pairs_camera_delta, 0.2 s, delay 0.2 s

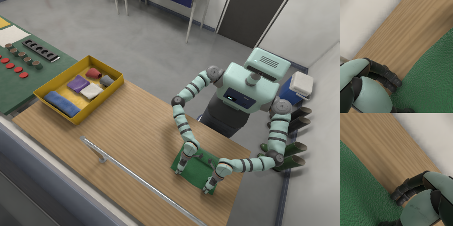R 65 352 987, -10 52 85, -54 69 -49, 37, tips 12 14 105, 18 64 106, 3 64 105. L 217 440 951, -11 52 85, 54 -68 49, 38, tips 13 -15 104, 18 -65 105, 4 -65 105. Base. Camera 1832, 10 -52 -85

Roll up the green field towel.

R: position x=-1 y=+3 z=+4 grip=-2 thumb thumb_x=+1 thumb_y=+2 thumb_z=+0 index index_x=+0 index_y=-2 index_z=+0 middle middle_x=+0 middle_y=-2 middle_z=+0 | L: position x=+0 y=+2 z=+4 grip=-2 thumb thumb_x=+0 thumb_y=-2 thumb_z=+0 index index_x=+0 index_y=+2 index_z=+0 middle middle_x=+0 middle_y=+2 middle_z=+0
